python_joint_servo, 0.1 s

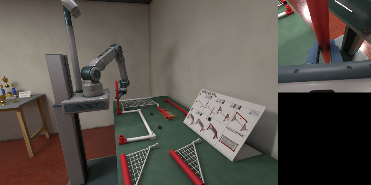R joints -52 54 -2 115 -7 73 -3, 242 165 170, -45 -76 -48, -86 51 -1, 20. Torso joints 609. Base. Camera 223 -984 492, 19 95 -24, 98 -20 -4
arm.servo_j([-0.901, 0.943, -0.037, 1.999, -0.129, 1.266, -0.056])
arm.gripper.move(0.020)
torso.move(0.609)
base.move(0.000, 0.000, 0.000)

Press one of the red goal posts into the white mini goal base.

arm.servo_j([-0.903, 0.965, -0.037, 1.987, -0.126, 1.257, -0.060])
arm.gripper.move(0.001)
